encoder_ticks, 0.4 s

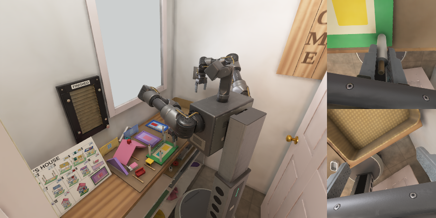R joints 132 34 -135 85 -75 35 131, 564 -386 341, 0 0 -100, 0 -100 0, 110. L joints 102 6 -122 132 -59 -10 34, 339 103 98, -1 0 -100, 7 -100 0, 17. Torso joints 760. Base. Camera -433 737 924, 73 -49 -48, -57 -82 -1
3547,2439,509,3011,1196,2445,3542,110,3203,2119,662,3551,1379,1929,2432,17,760,0,0,2048

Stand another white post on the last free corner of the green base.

3547,2439,509,3011,1196,2445,3542,110,3200,2119,661,3549,1379,1926,2430,29,760,0,0,2048
